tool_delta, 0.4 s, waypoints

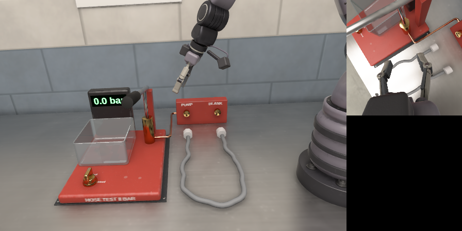R 8 221 677, -43 89 12, 32 2 95, 50. Camera 461, -2 42 91, 100 5 0

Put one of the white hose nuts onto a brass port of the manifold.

R503533554482502547500
